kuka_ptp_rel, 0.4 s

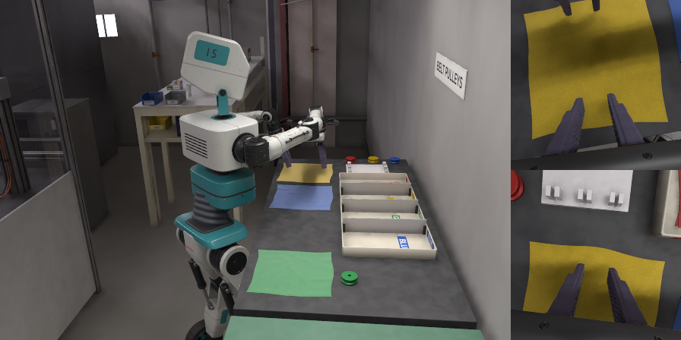R joints 92 -7 -93 37 -95 89 92, 612 -18 47, 10 -10 -99, -75 -66 -1, 38. L joints 75 41 -72 108 -104 81 15, 498 109 49, 24 -26 -94, -75 -66 -1, 38. Torso joints 374. Base. Camera -899 -1537 844, 55 76 -36, 80 -60 -5

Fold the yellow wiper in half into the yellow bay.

R: PTP_REL {A1 -2.55, A2 -0.64, A3 -0.89, A4 -0.36, A5 -0.69, A6 -1.86, A7 1.49}
L: PTP_REL {A1 -3.12, A2 1.44, A3 -1.13, A4 0.25, A5 -2.15, A6 -3.18, A7 -1.68}
